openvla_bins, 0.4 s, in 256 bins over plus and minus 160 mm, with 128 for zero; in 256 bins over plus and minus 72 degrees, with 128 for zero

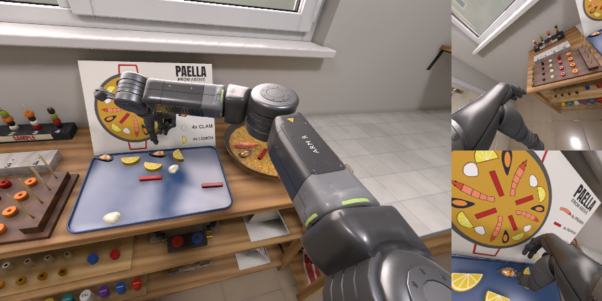R -220 -49 635, -9 75 65, 17 -63 76, 38, tips 15 21 124, 24 73 125, 6 73 125, -10 40 66, -22 39 59. L -566 171 86, -10 76 65, 62 55 -56, 96, tips 15 12 123, 21 -106 124, 4 -106 125, -13 -107 122, -28 -104 102. Base. Head -39 34. Camera 481, 10 -76 -65

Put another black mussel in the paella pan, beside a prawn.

41 153 117 129 122 123 100 128 128 128 128 128 128 128 128 128 128 128 128 128 128 128 128 128 128 128 128 128 255 128 128 128 128 128 128 128 128 128 128 128 128 128 128 128 128 128 128 128 128
